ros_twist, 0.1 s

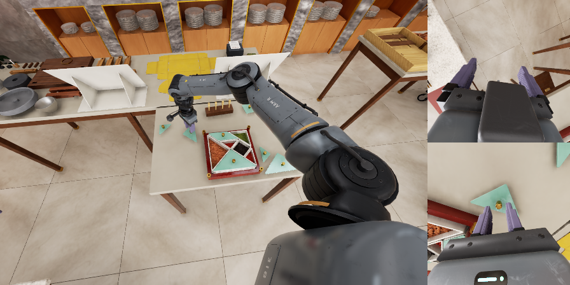R 566 -467 55, 0 0 -100, 94 -35 -1, 32. L 774 227 284, 50 0 -87, 0 -100 0, 94. Base. Head -61 58. Camera 193 -60 773, 25 -46 -85, -88 -48 0

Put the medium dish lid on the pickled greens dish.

right_twist: {linear: {x: -0.003, y: -0.002, z: -0.020}, angular: {x: 0.00, y: 0.00, z: 0.00}}
right_gripper: {position: 0.032}
left_twist: {linear: {x: 0.000, y: 0.000, z: 0.000}, angular: {x: 0.00, y: 0.00, z: 0.00}}
left_gripper: {position: 0.094}
cmd_vel: {linear: {x: 0.000, y: 0.000}, angular: {z: 0.00}}
head: {pan: 0.00, tilt: 0.00}
